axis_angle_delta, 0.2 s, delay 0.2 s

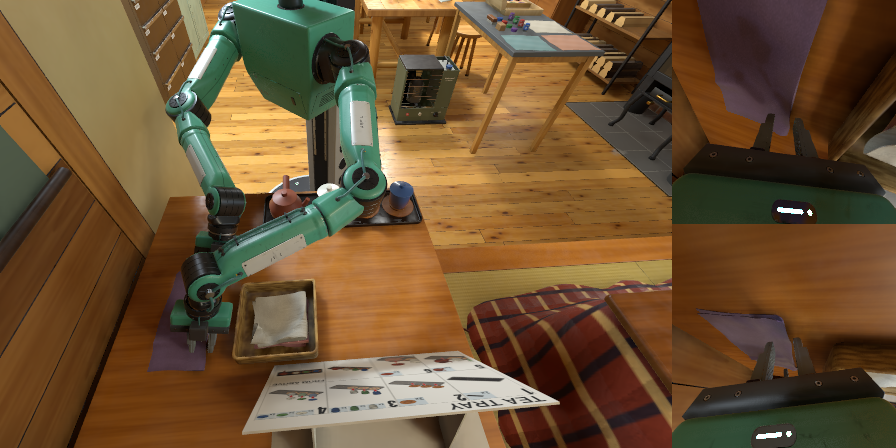R 673 306 29, 56 23 -79, -66 71 -26, 28. L 793 418 27, 37 2 -93, -67 70 -25, 28. Base. Camera 788 784 725, -51 -40 -76, -64 76 2

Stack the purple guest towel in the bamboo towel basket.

right position: -0.2 0.2 0.3
left position: -0.2 0.2 0.3; rotation: -0.88 0.48 0.02 0.1
base: 0.0 0.0 0.0
